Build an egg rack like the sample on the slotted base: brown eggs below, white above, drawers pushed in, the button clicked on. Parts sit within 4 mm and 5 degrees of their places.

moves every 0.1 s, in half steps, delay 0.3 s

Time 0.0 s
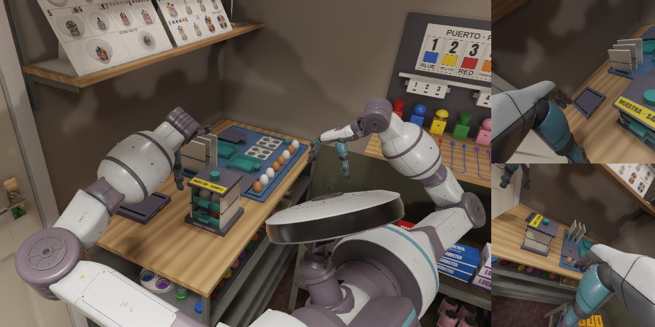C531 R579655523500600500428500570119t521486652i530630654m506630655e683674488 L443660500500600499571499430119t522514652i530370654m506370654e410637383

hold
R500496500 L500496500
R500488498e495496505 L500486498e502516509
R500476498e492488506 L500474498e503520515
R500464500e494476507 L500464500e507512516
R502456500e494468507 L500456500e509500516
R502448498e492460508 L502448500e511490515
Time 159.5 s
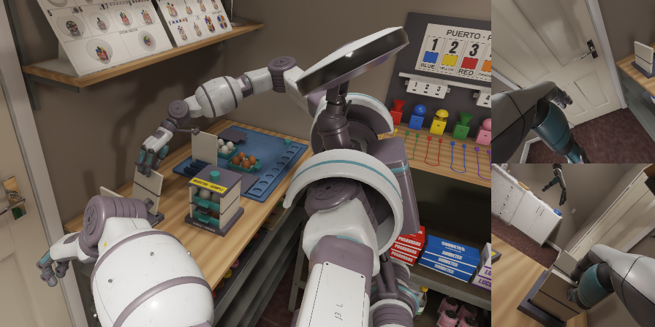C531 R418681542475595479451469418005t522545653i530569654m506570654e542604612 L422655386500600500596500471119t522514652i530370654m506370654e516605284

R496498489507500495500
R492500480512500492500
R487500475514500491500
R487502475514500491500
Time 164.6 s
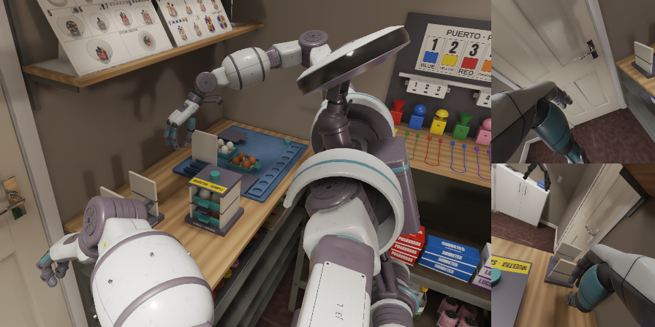C531 R449660565496600496421494439020t521538653i529578655m506578655e578579615 L422655386500600500596500471119t522514652i530370654m506370654e516604284

R564470553503518495500
R548480540503514497500
R533488528503510497500
R515494514
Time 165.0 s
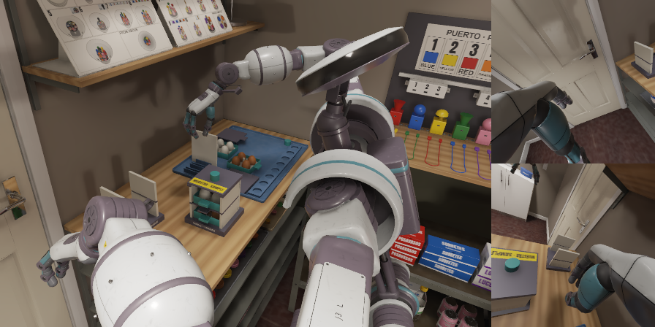C531 R467652579498600499412498453021t521538653i529578655m506578655e600590617 L422654386500600500596500471119t522514652i530370654m506370654e516605284

hold
hold
hold
hold
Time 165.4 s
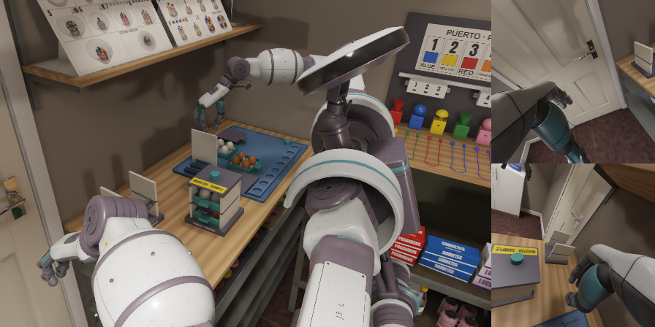C531 R472650582499600499410499457021t521538653i529578655m506578655e605597617 L422654386500600500596500471119t522514652i530370654m506370654e516605284

R502500502
R501500504
R501500506
R502500511
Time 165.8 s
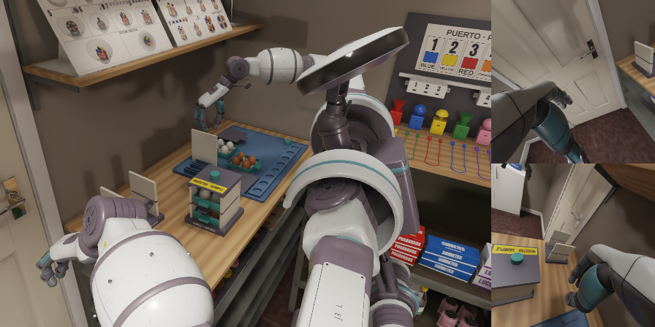C531 R471650582499600500410499456021t521538653i529578655m506579655e605596617 L422655386500600500596500471119t522514652i530370654m506370654e516605284

R505502513
R506502518502500498500e504500499
R506504520e502496498
R505502524e504500499
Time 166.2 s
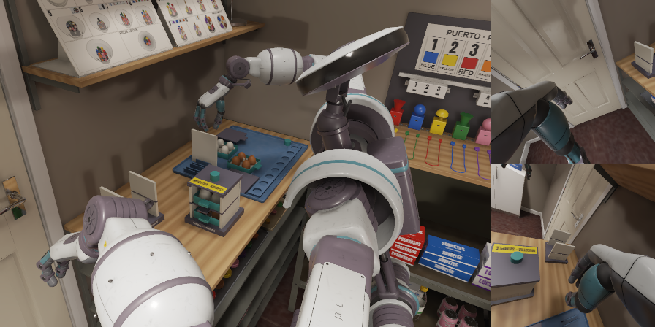C531 R472650584499600500410499456021t521538653i529578655m506579655e606598617 L422655386500600500596500471119t522514652i530370654m506370654e516605284

R506506526500500498500e506506499
R508504528e506508499
R512506529502498498500e509506498
R511506531e511510498
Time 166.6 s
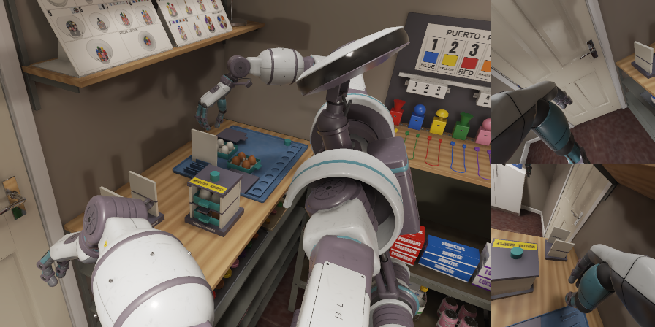C531 R473651589500600501410500456021t521538653i529578655m506579655e607598617 L422655386500600500596500471119t522514652i530370654m506370654e516605284

R511506533502498498500e506512499
R511508533e504514499
R512510536500498498500e507508497
R512512536500496498500
